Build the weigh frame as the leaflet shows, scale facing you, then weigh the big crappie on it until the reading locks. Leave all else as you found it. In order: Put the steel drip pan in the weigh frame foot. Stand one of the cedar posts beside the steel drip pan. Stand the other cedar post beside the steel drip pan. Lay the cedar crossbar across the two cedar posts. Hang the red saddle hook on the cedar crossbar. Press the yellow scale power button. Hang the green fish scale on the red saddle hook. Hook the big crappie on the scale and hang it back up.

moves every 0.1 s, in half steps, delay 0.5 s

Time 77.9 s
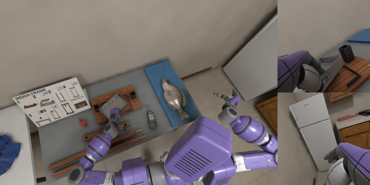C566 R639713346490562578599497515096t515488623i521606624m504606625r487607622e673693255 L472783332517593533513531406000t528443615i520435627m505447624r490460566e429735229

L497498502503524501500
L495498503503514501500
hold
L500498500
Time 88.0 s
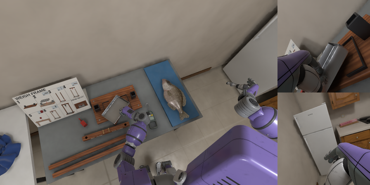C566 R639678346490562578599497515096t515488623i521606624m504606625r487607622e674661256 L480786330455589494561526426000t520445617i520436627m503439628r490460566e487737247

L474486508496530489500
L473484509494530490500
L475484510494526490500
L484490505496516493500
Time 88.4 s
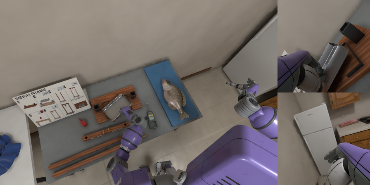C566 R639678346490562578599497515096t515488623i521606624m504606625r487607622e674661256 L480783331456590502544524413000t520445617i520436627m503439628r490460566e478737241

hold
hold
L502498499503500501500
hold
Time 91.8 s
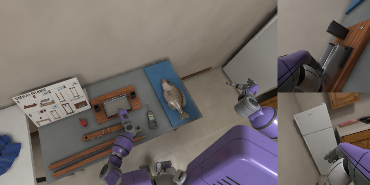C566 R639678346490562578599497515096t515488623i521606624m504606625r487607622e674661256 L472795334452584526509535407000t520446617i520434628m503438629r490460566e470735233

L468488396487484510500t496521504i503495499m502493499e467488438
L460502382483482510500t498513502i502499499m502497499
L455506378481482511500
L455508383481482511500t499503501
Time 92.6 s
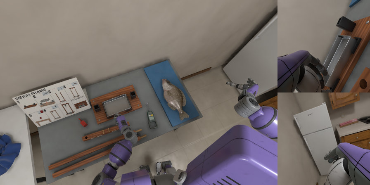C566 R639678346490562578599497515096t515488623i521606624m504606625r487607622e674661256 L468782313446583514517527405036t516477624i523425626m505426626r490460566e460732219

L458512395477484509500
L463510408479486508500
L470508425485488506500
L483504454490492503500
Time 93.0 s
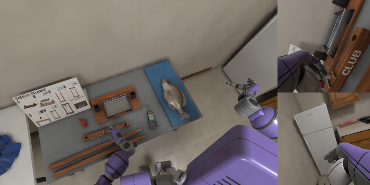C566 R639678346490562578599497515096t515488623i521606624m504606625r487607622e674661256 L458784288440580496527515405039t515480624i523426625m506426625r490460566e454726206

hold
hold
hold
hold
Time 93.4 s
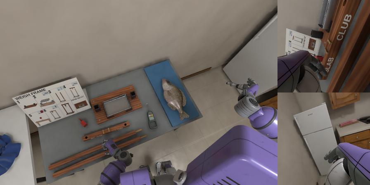C566 R639678346490562578599497515096t515488623i521606624m504606625r487607622e674661256 L450786266437574478536503407039t515480624i523426625m506426625r490460566e450719197

L486524496
L475546493
L475550493
L481542495e503506505
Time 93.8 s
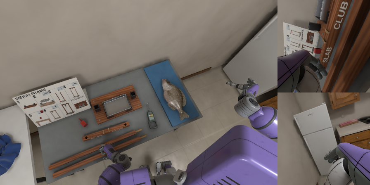C566 R639678346490562578599497515096t515488623i521606624m504606625r487607622e674661256 L448786260436572473539500408039t515480624i523426625m506426625r490460566e449717195

L487534494e501504506
L489528493
L492524491
L495522491
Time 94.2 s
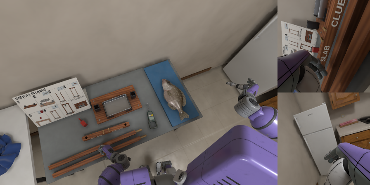C566 R639678346490562578599497515096t515488623i521606624m504606625r487607622e674661256 L445791260436572472540500408039t515480624i523426625m506426625r490460566e450718195

L499512494
L499504498
hold
hold
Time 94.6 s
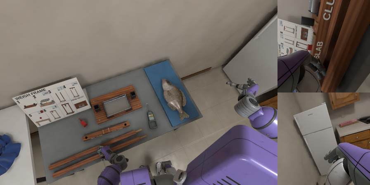C566 R639678346490562578599497515096t515488623i521606624m504606625r487607622e674661256 L442798258436572472540500408039t515480624i523426625m506426625r490460566e450719195

hold
Lt501494500i498508500m498500500
Lt502480500i499509500
Lt504473495i498507499m499504500
Lt504471492i500508500m499508502
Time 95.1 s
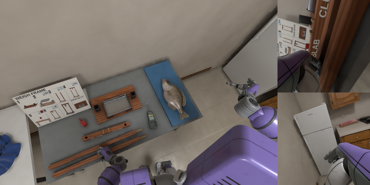C566 R639678346490562578599497515096t515488623i521606624m504606625r487607622e674661256 L441801257436572473540500408039t515480624i523426625m506426625r490460566e451720195

Lt505465485i499517495m500516494
Lt505465484m500516494
Lt504465483
hold
Li499518495
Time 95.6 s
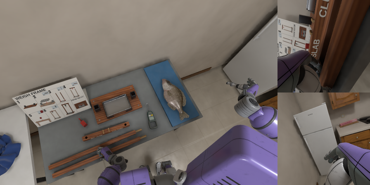C566 R639678346490562578599497515096t515488623i521606624m504606625r487607622e674661256 L441801257436572473540500408024t516467624i522428626m504428625r490460566e451720195

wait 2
R480514514488492507500 L500468500
R459532529476480514500 L499434505501498502500
R436544537470470515500 L494416526509494504500
R420552537471464514500 L493414548519490505500
R407558531477460509500 L490418563528484505500
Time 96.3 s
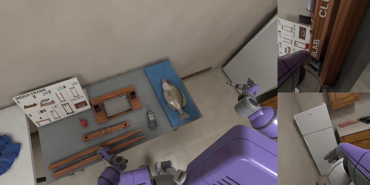C566 R639678346490562578599497515096t515488623i521606624m504606625r487607622e674661256 L441801257436572473539500408022t516465624i522428626m503428626r490460566e451720195

R399562521484456505500 L489422569532480503500e499510526
R398566511491458501500 L489428569534478499500
R396568505497460499500 L485428566534478499500
R395570498500460500500 L486428564536478498500
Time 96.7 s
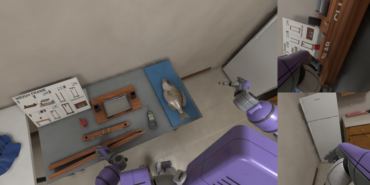C566 R629685351474572564595509529096t515488623i521606624m504606625r487607622e672667263 L441788260436573474542504409022t518465624i523428626m503428626r490460566e447716194

R398568492503460501500 L486430559535480496500
R396568484504462502500 L485430557534480494500
R398566480503464505500 L485434555533482493500e503512533
R398564476502464508500 L486434552534482492500e503510533
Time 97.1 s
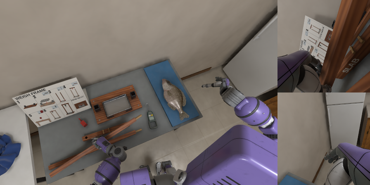C566 R608698355455577546583516554096t515488623i521606624m504606625r487607622e667677274 L439773274439577482554524419022t518465624i523428626m503428626r490460566e447717199

R396562472502462511500 L485430550536482491500
R397558470502464511500e468544512 L485430546534484492500
R396562468500464512500e463548512 L485432546536484491500
R399558469502466511500e460548511 L484434544535484489500
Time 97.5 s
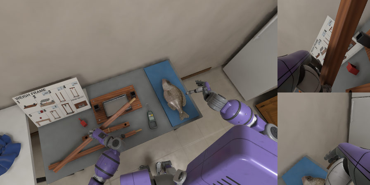C566 R589710353445576535567515573096t515488623i521606624m504606625r487607622e661687279 L436760285443582491565538434022t518465624i523428626m503428626r490460566e449721204

R398558467500466512500e455552510 L485432541535484489500
R402552467502468511500e453548511 L483428538535486489500
R410550469502472508500e454542508 L483432535535488489500
R420546470506476506500e456538507 L485430534537488488500
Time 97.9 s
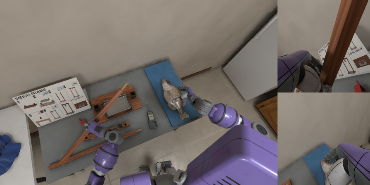C566 R564724346433572518542517589096t515488623i521606624m504606625r487607622e654698282 L433745297450586507576548455022t518465624i522428626m503428626r490460566e450723211

R436534477506480503500 L486432531537488488500
R461524485503488501500 L485434530536488486500
R485506495 L486432527536488486500
L485434522536488486500e508498537
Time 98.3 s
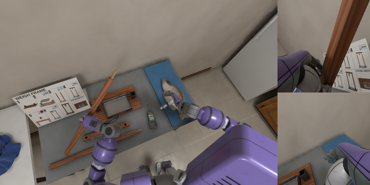C566 R543736339425566501519519596096t515488623i521606624m504606625r487607622e645708285 L430731307456587523584549476022t518465624i522428626m503428626r490460566e451725219

L486440520535490484500e506496534
L487442517535490484500e508498534
L487448514534488483500e512500537
L488450511534488483500
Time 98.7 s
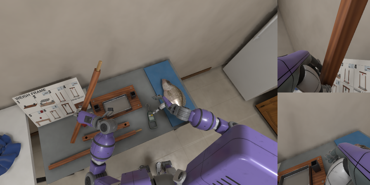C566 R532742334424565494507517598096t515488623i521606624m504606625r487607622e638714286 L427720313461583539589545493022t518465624i522428626m503428626r490460566e453726226

L487456510535490480500
L490464506534490478500
L491470505531488478500
L495480503527488475500
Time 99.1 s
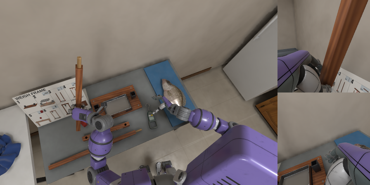C566 R532742334424565494507517598096t515488623i521606624m504606625r487607622e638714286 L424705318466574558594533512022t517465624i522428626m503428626r490460566e455726234

R500500500 L497488502526488473500
L497494499524490474500
L496498498523490475500e519504517
L499510498517492478500
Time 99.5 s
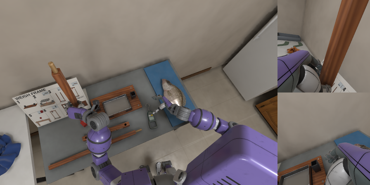C566 R532742334424565494507517598096t515488623i521606624m504606625r487607622e638714286 L422697321472564572596514525022t517465624i522428626m503428626r490460566e459726241

L500522500512494484500
L500518500507496492500
hold
L499498498
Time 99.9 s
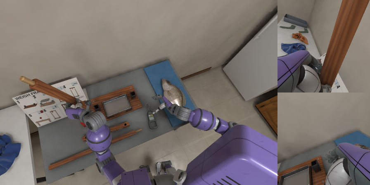C566 R532742334424565494507517598096t515488623i521606624m504606625r487607622e638714286 L421694321477554581594491533022t517465624i522428626m503428626r490460566e464727247

hold
hold
hold
L502514499500500504500
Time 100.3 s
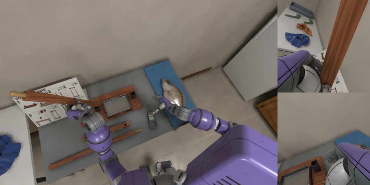C566 R532742334424565494507517598096t515488623i521606624m504606625r487607622e637714286 L421697322479550584591478535022t517465624i522428626m503428626r490460566e467729248

L503528498501500509500
L502532496
L501524497
L497516490
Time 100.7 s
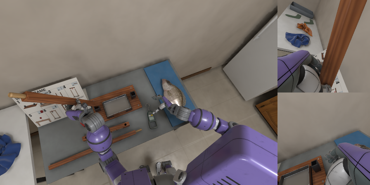C566 R532742334424565494507517598096t515488623i521606624m504606625r487607622e637714286 L421697321479550584591478536022t517465624i522428626m503428626r490460566e467729248

L494510482
L493500481498500501500
L497496490495500503500e486496492
L508492521489500504500
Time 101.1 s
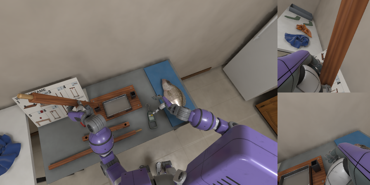C566 R532742334424565494507517598096t515488623i521606624m504606625r487607622e637714286 L421702321477549584592482535022t517465624i522428626m503428626r490460566e469732243

L520488551482500508500
L530488575475500510500
L535492584474500511500
L533498578475500510500
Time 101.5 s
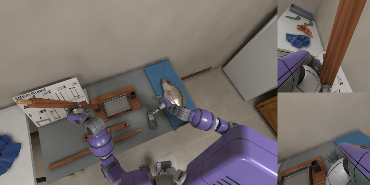C566 R532742334424565494507517598096t515488623i521606624m504606625r487607622e637714286 L420704318477550584592482536022t517465624i522428626m503428626r490460566e470733240

L529502566480500509500
L519502540488500507500e502480531
L506502515495502503500
hold
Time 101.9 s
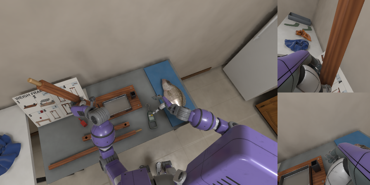C566 R532742334424565495507517598096t515488623i521606624m504606625r487607622e637714286 L424702329474559576592492537022t517464624i522427626m503428626r490460566e468729248

hold
L505508509497498502500
L508522518493498504500
L510544517
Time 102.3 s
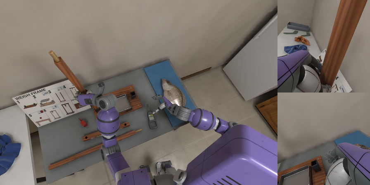C566 R532742334424565494507517598096t515488623i521606624m504606625r487607622e637714286 L429703340470566569592502538022t517464624i522428626m503428626r490460566e469723260

L504556507
L501558502
L499546498
L502526499
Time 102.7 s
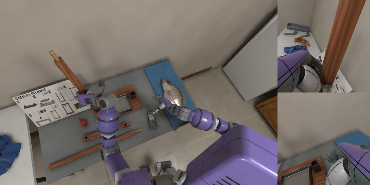C566 R532742334424565494507517598096t515488623i521606624m504606625r487607622e637714286 L429704341470567567592504538022t517464624i522427626m503428626r490460566e469722260

L502510499
hold
hold
Lt501482493i500510498m500508497
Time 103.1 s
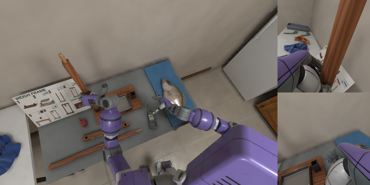C566 R532742334424565494507517598096t515488623i521606624m504606625r487607622e637714286 L430715343469568566592505538022t517464624i522427626m503428626r490460566e472726258

L501500497t499500500i500501500m500501500
Lt500501500i500499500m500499500
L503498494t500501500i500498500m500499500
L512494477t500501500i500498500m500498500e495504487
L520488458t500502500i500498500m500497500
L525490444498500501500t499513499i500494499m501492499
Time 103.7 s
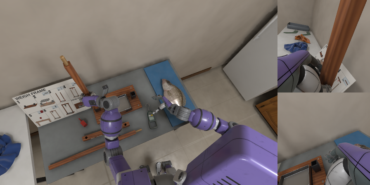C566 R532742334424565494507517598096t515488623i521606624m504606625r487607622e638714286 L430717342469568566592505538023t518465624i523427626m503428626r490460566e472727256

L525498439493504504500t498519499i501489499m502488499
L519520441481516511500t498519500i501489500m502488500
L513542442469526518500i501494500m502494500e467516420
L509558444462530522500i501500500m501500500e461510412
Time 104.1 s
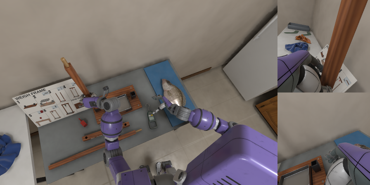C566 R532742334424565494507517598096t515488623i521606624m504606625r487607622e638714286 L431717341469568566592505538027t518467625i523425626m503426626r490460566e472728255

L507562445459530521500i500503500m501503500e462504414
L507564448458528520500i500503500m501504500e467498422
L504564451455526519500e467490431
L505566453454526517500
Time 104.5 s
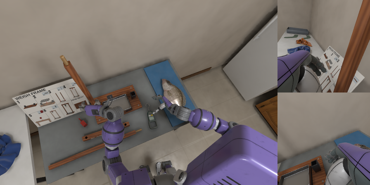C566 R532742334424565494507517598096t515488623i521606624m504606625r487607622e638714286 L436718327470572563594513531059t516487624i523413626m505413626r490460566e471732246

L504566451453526515500
L504566451453526515500
L502564455454526517500
L503568454453526515500e470476460
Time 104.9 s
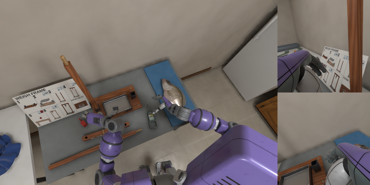C566 R532742334424565494507517598096t515488623i521606624m504606625r487607622e638714286 L438731315469583546594533504060t515490625i524416626m506415626r490460566e463733228

L503566454455526514500
L502566452452528514500
L502566452452528514500
L502566452454528513500
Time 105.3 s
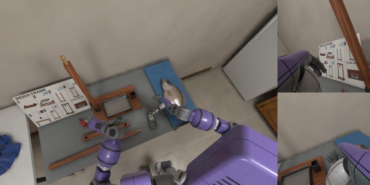C566 R532742334424565494507517598096t515488623i521606624m504606625r487607622e638714286 L438745305465590524588541475059t515490625i524416626m507416626r490460566e458730217

L504568451456528512500
L503570450456530512500
L503568450456530512500e483480487
L503564450458530511500
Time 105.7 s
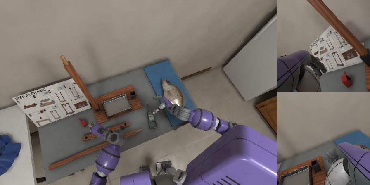C566 R532742334424565494507517598096t515488623i521606624m504606625r487607622e637714286 L438759294457590501576537446059t515490625i524416626m507416626r490460566e452725209

L504558456464526509500
L504554459467524507500
L502544464473520506500
L501526478483514503500
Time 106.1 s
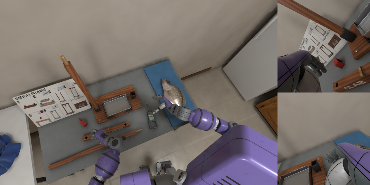C566 R532742334424565494507517598096t515488623i521606624m504606625r487607622e638714286 L439773283447583484559522422059t515490625i524416626m507416626r490460566e449721205

hold
hold
hold
hold
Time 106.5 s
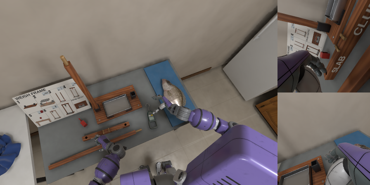C566 R532742334424565494507517598096t515488623i521606624m504606625r487607622e638714286 L439784274438574474542504410059t515490625i524416626m507416626r490460566e447719203

hold
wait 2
L488524495
L476548491
L472556488
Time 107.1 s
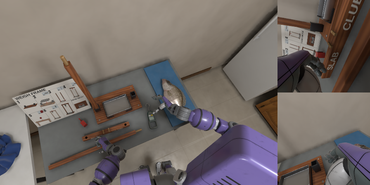C566 R532742334424565494507517598096t515488623i521606624m504606625r487607622e638714286 L439786272436572473538500408059t515490625i524416626m507416626r490460566e447718202

L476548491
L482540492
L484536493
L491524496
hold
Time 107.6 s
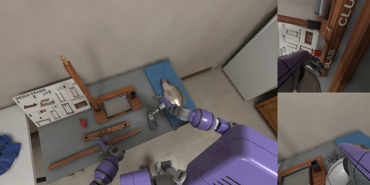C566 R532742334424565494507517598096t515488623i521606624m504606625r487607622e638714286 L436792271436572473539500408059t515490625i524416626m507416626r490460566e448719202

L500500500501498502500
hold
L500500500500500500500
hold
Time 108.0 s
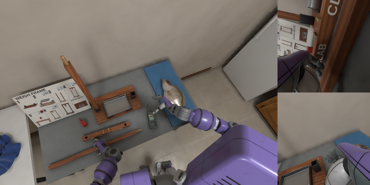C566 R532742334424565494507517598096t515488623i521606624m504606625r487607622e638714286 L432800269436572473539499408059t515490625i524416626m507416626r490460566e450721202

hold
Lt501494500i497506500m497507500
Lt502479500i498510501m497510502
Lt503472499i499517498m498516496
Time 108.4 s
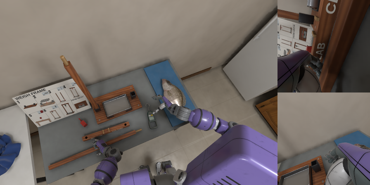C566 R532742334424565494507517598096t515488623i521606624m504606625r487607622e637714286 L432801269436572473539500408059t515490625i524416626m507416626r490460566e450722202

Lt503469495i501517497m500516495
Lt504470491i500517496m500516494
Lt504466486i499516495m501515493
Lt503465486i499516495m501515493
Lt502465485i499516495m501515493
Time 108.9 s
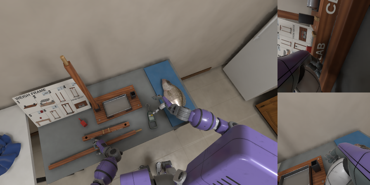C566 R532742334424565494507517598096t515488623i521606624m504606625r487607622e638714286 L432801269436572473539500408046t516483625i522421626m504422626r490460566e450722202

Lm500515493
hold
hold
L500468500e483480498
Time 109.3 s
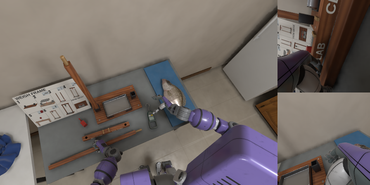C566 R532742334424565494507517598096t515488623i521606624m504606625r487607622e637714286 L432801269436572473539500408022t518468625i523431625m504431624r490460566e450722202

L499434503502500499500e467464496
L496408514502496492500e456450496
L500402523502492483500e455446503
L501388538504490475500
L505386548505490469500
R500502500500498500500 L508386553507492468500
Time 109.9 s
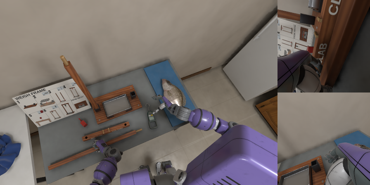C566 R532742334424565494507517598096t515488623i521606624m504606625r487607622e638714286 L432797269436572473539500408022t519468625i523431625m503432623r490460566e449720202

R500500500 L510386557507494468500
L511388556508496470500
L512388557510496469500
L516394555514498469500e482466524
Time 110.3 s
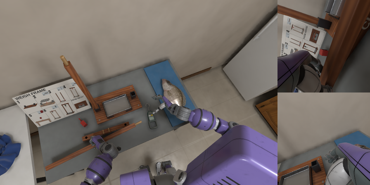C566 R532742334424565495507517598096t515488623i521606624m504606625r487607622e638714286 L433777275448580472543496410022t519468625i523431625m503432623r490460566e440709202

L518392559518498467500e485472525
L521400557520500467500e491484524
L524402558523502468500e495492524
L527414551524504470500
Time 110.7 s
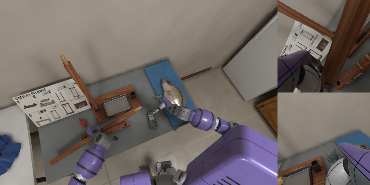C566 R532742334424565494506516598096t515488623i521606624m504606625r487607622e638714286 L436755286468591475545491411022t519468626i523431625m503432623r490460566e434699206

L529420550524504470500
L533428548524506470500
L534434547525506472500
L535440544525506472500
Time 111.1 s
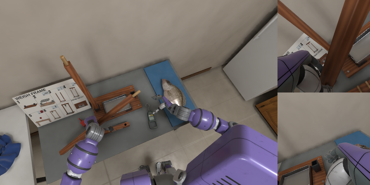C566 R532742334424565494506516598096t515488623i521606624m504606625r487607622e638714286 L440737296487598484544491411022t519468626i523431625m503432623r490460566e431694211

L539444544527506471500
L542448545527506471500
L542452545527506471500
L545458546527506471500
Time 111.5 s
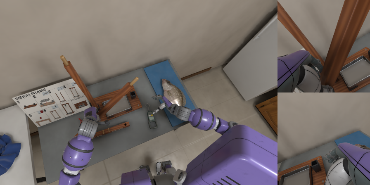C566 R532742334424565494506516598096t515488623i521606624m504606625r487607622e638714286 L448719309511599503539498408022t519468626i523431625m503432623r490460566e431695216

L549462548527506471500
L552466551525506472500
L553470552524504470500
L558474556523504468500
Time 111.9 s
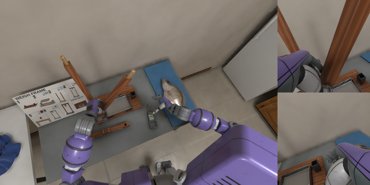C566 R532742334424565494506516598096t515488623i521606624m504606625r487607622e638714286 L456708317529594518536506407022t519468626i523431625m503432623r490460566e433700221

L558478561520502467500
L560484564519502468500
L560490567519500468500
L552508558513500474500
